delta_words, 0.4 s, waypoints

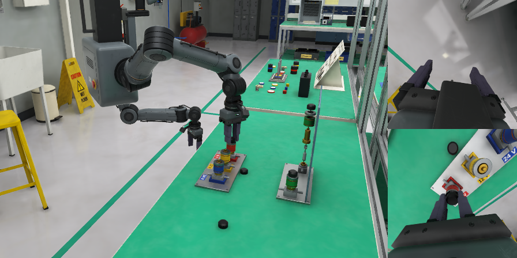R 149 571 1269, 0 100 0, -83 0 -55, 28. L 8 904 1881, 0 100 0, 46 0 -89, 94. Base. Camera 1468, 0 39 92, 100 0 0

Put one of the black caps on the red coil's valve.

R left 1 up 4 away 1 tipaway 0 close 11 L left 1 away 1 B500500500
